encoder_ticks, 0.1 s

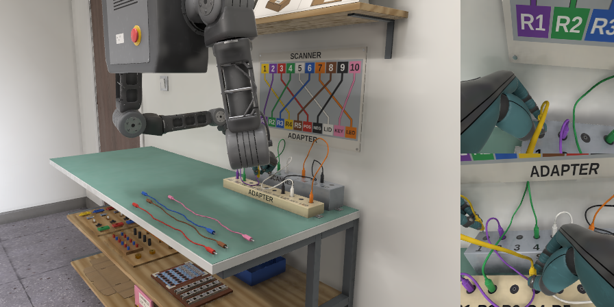R joints 2 12 -49 97 -19 -46 88, 433 63 88, 14 56 -82, 97 -25 0, 0, tips 15 36 124, 16 58 126, 7 44 64, -10 43 57. L joints -5 14 -6 100 22 -46 38, 535 199 124, 19 -54 -82, -94 -35 1, 0, tips 15 -37 124, 16 -59 126, 6 -44 65, -10 -42 57. Torso joints 527. Base. Camera -510 -971 444, 60 77 -20, 79 -61 0
2068,2187,1488,3149,1836,1522,3047,0,15,36,124,16,58,126,7,44,64,-10,43,57,1995,2207,1977,3189,2302,1527,2477,0,15,-37,124,16,-59,126,6,-44,65,-10,-42,57,527,0,0,2048

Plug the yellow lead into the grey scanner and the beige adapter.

2068,2187,1488,3149,1836,1521,3047,0,16,43,122,17,50,124,7,44,65,-10,42,58,1995,2207,1977,3189,2301,1527,2477,0,16,-44,122,17,-52,124,6,-44,65,-10,-42,59,527,0,0,2048
